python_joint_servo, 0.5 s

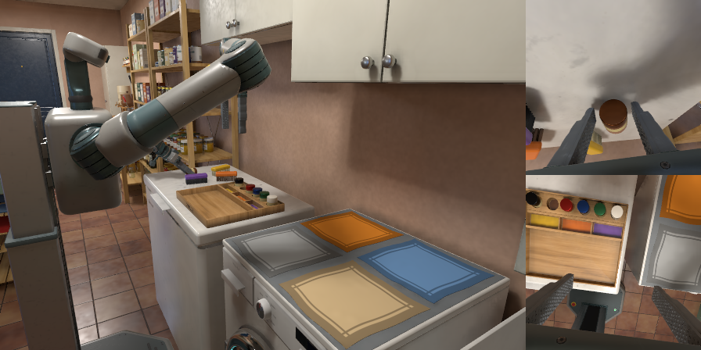R joints 123 28 -91 101 -58 98 -104, 513 -94 347, 0 0 -100, 0 -100 0, 128. L joints 74 93 -96 122 -144 43 -114, 549 575 23, 69 14 -71, -19 98 0, 58. Torso joints 661. Base. Camera 11 -1176 505, 48 84 -27, 87 -50 0
right.servo_j([2.149, 0.483, -1.584, 1.765, -1.016, 1.716, -1.821])
right.gripper.move(0.128)
left.servo_j([1.300, 1.630, -1.674, 2.123, -2.513, 0.752, -1.992])
left.gripper.move(0.058)
torso.move(0.661)
base.move(0.000, 0.000, 0.000)

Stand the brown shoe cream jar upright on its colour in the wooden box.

left.servo_j([1.299, 1.629, -1.674, 2.122, -2.510, 0.751, -1.993])
left.gripper.move(0.048)
